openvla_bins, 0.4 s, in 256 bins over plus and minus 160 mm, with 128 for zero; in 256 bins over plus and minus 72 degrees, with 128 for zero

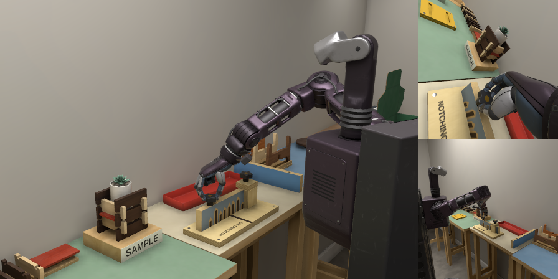R 6 160 1379, 0 96 27, -100 0 -2, 21, tips 14 25 104, 22 59 105, 3 58 104, -8 35 47, -18 35 43. Base. Camera 641, 1 -96 -28

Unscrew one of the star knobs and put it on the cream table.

123 128 127 128 120 125 91 126 98 141 132 145 132 127 143 132 128 127 129 128 127 129 128 128 128
